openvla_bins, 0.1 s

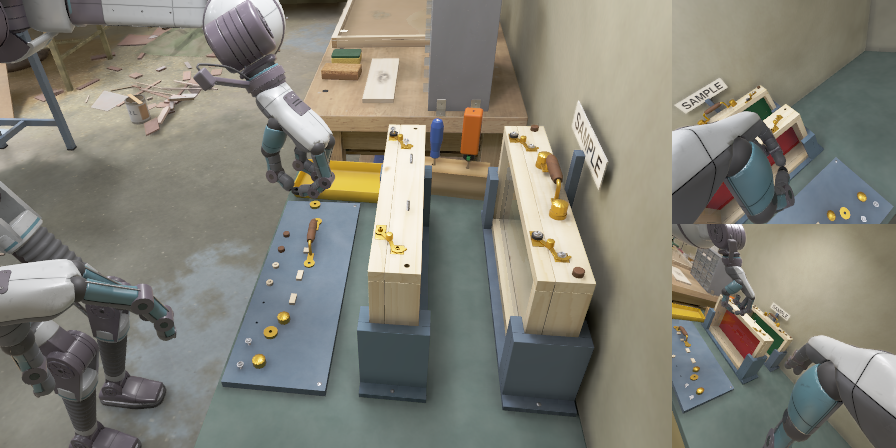R -252 135 564, 33 67 67, 88 -48 4, 119, tips 21 -14 152, 30 130 154, 6 130 155. L -63 -53 859, -8 83 55, -92 -28 29, 1, tips 24 -42 133, 27 -73 136, 9 -55 79. Base. Camera 783, -6 -78 -62

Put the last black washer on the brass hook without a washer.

128 128 128 128 128 128 255 128 128 128 128 128 128 128 128 128 146 133 123 131 123 120 0 128 128 128 128 128 128 128 128 128 128 128 128
